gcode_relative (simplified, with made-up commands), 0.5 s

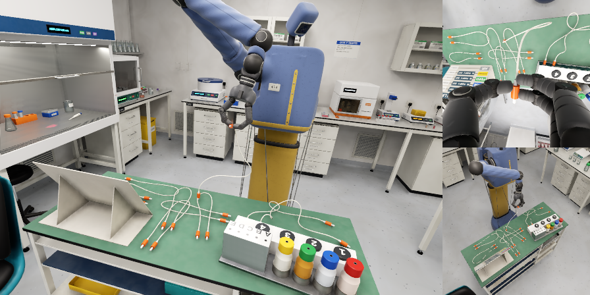R 647 -166 418, 22 -19 -96, 9 98 -17, 6, tips 0 -17 158, 15 9 160, -15 14 160. Base. Camera 1572 50 718, -89 -25 -38, -29 95 6

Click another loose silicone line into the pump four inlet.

G91 G1 X-7.9 Y81.1 Z-111.8 A-2.8 B6.0 C-2.4 S0.0
